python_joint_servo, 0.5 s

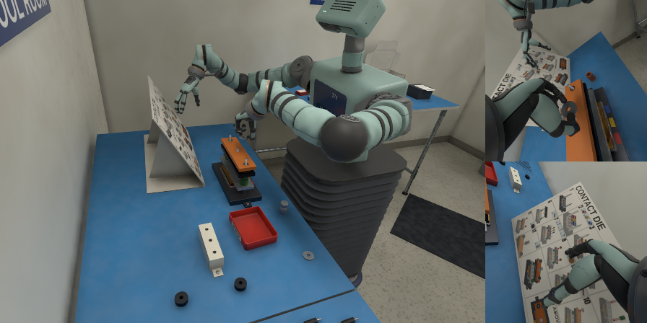R joints 50 55 -9 105 102 -107 37, 547 -258 188, 0 1 -100, 83 56 0, 81, tips 12 -11 103, 20 87 105, 6 90 105. L joints 95 54 -72 123 95 -65 50, 416 -2 177, -1 1 -100, -45 89 1, 14, tips 14 -21 91, 14 -56 92, 5 -38 53. Torso joints 204. Base. Camera 732 786 619, -32 -78 -53, -94 33 7
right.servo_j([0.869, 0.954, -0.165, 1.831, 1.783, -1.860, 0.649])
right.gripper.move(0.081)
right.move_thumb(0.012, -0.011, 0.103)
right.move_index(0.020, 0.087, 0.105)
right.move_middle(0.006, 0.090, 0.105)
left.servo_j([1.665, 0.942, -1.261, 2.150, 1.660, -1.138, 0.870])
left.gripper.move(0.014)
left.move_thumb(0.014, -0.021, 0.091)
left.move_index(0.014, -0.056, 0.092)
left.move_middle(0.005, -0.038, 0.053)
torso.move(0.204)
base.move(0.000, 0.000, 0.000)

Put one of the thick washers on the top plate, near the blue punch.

right.servo_j([0.869, 0.955, -0.155, 1.812, 1.789, -1.858, 0.613])
right.move_index(0.020, 0.089, 0.104)
left.servo_j([1.709, 0.680, -1.289, 1.910, 1.611, -1.135, 0.874])
left.gripper.move(0.000)
left.move_thumb(0.014, -0.025, 0.089)
left.move_index(0.015, -0.050, 0.089)
left.move_middle(0.005, -0.037, 0.054)
